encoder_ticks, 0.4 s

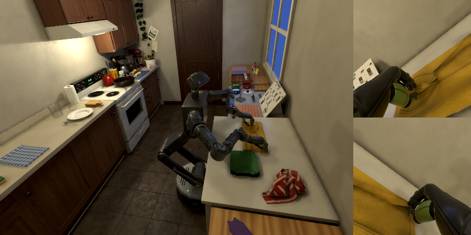R joints 70 52 -91 121 2 -71 90, 540 -181 845, 50 -1 -87, 87 -2 50, 2, tips 15 40 123, 21 57 125, 4 57 125, -12 56 121, -27 57 109. L joints 76 44 -94 133 13 -88 93, 467 120 856, 38 0 -93, -93 -1 -38, 9, tips 15 -35 124, 21 -59 125, 4 -60 125, -12 -60 121, -28 -61 109. Torso joints 324. Base. Camera 298 -1379 1795, -27 83 -49, 96 25 -11
2842,2642,1016,3430,2076,1245,3074,2,15,40,123,21,57,125,4,57,125,-12,56,121,-27,57,109,2909,2551,976,3559,2201,1044,3104,9,15,-35,124,21,-59,125,4,-60,125,-12,-60,121,-28,-61,109,324,0,0,2048

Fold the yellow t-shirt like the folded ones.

2881,2640,1033,3424,2229,1239,3010,22,15,28,124,21,66,125,4,66,125,-12,65,121,-27,68,109,2925,2550,1006,3550,2306,1047,3078,22,15,-28,124,21,-65,125,4,-65,125,-12,-66,121,-28,-68,109,324,0,0,2048
